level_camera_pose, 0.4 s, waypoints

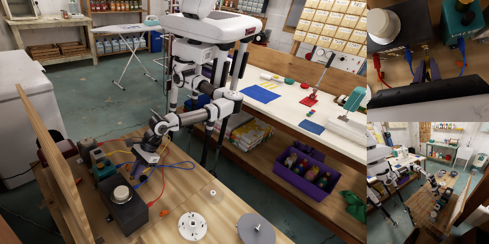R -134 651 543, -38 86 -34, -67 0 74, 12. Base. Camera 710, 5 58 82, 100 -9 0
R466663386462586466433500574012 B500500500

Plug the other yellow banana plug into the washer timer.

R464663384462586466433500574000
